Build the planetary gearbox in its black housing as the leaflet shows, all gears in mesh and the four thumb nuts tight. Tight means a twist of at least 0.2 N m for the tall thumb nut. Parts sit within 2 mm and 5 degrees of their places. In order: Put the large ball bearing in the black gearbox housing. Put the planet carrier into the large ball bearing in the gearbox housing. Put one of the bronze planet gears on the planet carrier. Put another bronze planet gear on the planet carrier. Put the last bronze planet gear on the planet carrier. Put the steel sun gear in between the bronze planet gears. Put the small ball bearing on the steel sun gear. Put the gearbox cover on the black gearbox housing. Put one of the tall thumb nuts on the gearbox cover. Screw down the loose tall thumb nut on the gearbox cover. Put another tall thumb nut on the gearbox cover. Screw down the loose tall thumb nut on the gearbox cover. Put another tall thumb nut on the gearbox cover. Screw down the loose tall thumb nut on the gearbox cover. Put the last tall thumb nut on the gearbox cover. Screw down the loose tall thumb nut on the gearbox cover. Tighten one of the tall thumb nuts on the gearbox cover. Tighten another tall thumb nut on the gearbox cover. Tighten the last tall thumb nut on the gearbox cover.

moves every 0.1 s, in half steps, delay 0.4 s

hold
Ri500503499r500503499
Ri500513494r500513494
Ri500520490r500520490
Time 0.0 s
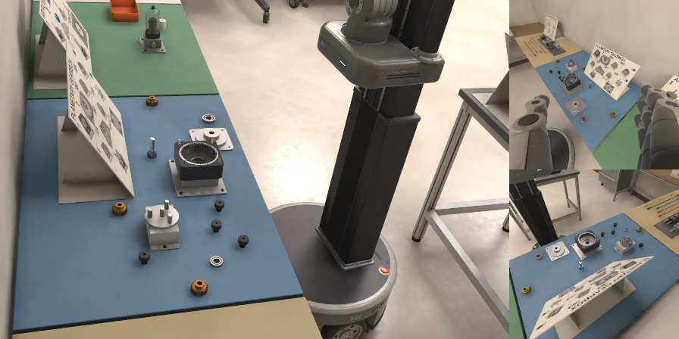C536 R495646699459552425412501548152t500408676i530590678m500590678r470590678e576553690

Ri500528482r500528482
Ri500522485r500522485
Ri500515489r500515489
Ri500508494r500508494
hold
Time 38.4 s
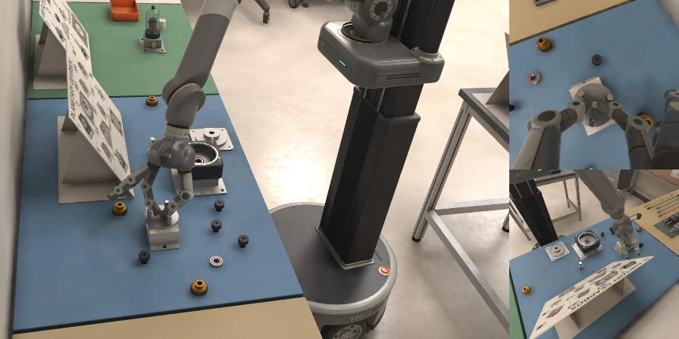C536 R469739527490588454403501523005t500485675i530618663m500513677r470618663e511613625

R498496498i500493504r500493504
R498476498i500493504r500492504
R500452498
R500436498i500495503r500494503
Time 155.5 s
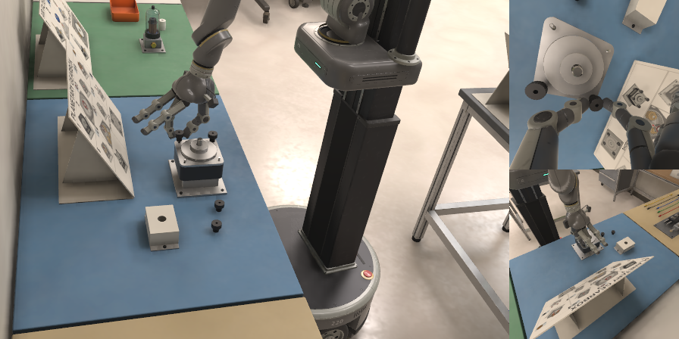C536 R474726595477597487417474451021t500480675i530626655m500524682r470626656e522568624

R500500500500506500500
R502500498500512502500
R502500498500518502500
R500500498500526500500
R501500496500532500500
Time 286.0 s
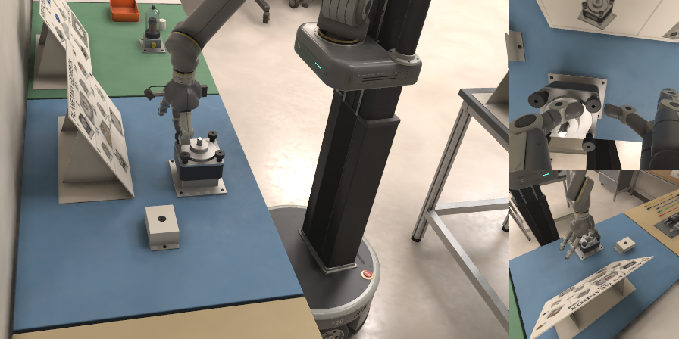C536 R473729595500600500461500592031t500471658i530617664m500526661r470617663e534582589

R500500502500504498500t500504500m500495500r500502498
R500500502500506500500t500505500i500502498
R500500500500508500500m500494500
R500500498500508500500t500504500m500494500
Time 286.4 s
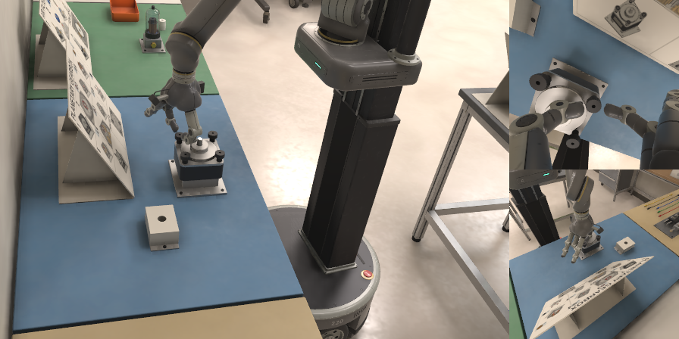C536 R473729595500600500440500580030t500472658i530622659m500526661r470623659e532580592

R500500500500506500500t500498499m500494499
R500500500500506500500t500498499m500499499
R500500500500508500500t500502498i500501499m500495497r500502498
R500500500500512500500i500500499r500501499
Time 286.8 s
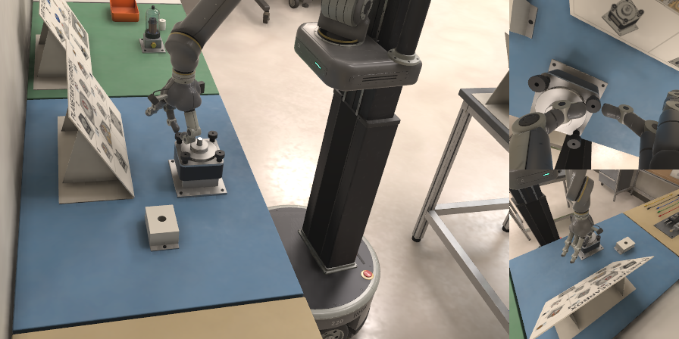C536 R473729595500600500443500582022t500476658i530622659m500521661r470621660e532580591

R502500500500520500500i500499500m500495498r500500499
R502500500500526500500t500504499m500494498r500500499
R500500500500528500500i500501499m500493497r500501499e511510484
R500500500500530500500t500505498m500492497r500502499
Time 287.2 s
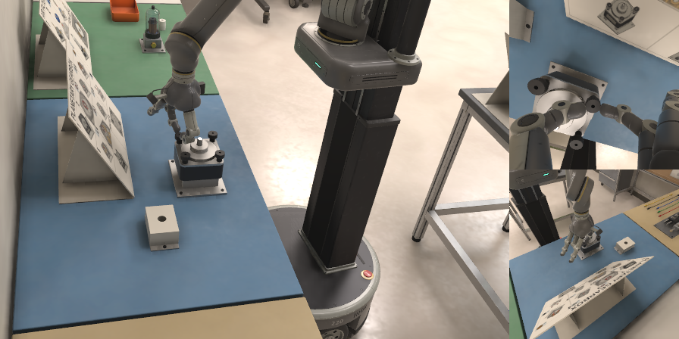C536 R473729595500600500447500585020t500475658i530622660m500519660r470621660e532581591

R500500500500530500500i500503498m500491496
R500500500500528500500t500506498m500490496r500502498
R500500500500530500500t500507497i500502498m500490495
R500500500500530500500m500489495r500497502
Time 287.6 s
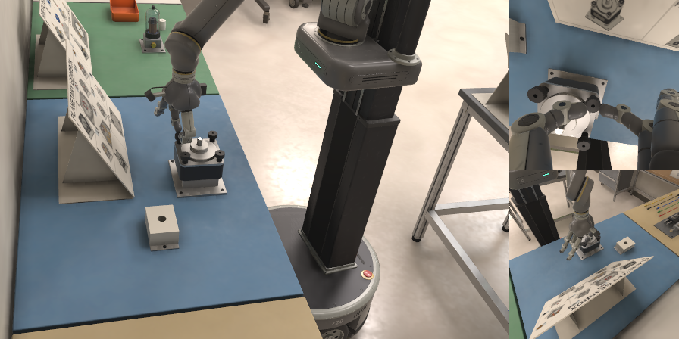C536 R473729595500600500463500593019t500476658i530616665m500518660r470616664e534582588

R502500500500530500500t500508496i500499501m500488494r500495504
R502500500500530500500i500495503m500487494r500494504
R500502500500530500500t500509495m500486493r500495504
R500502500500530500500i500497502
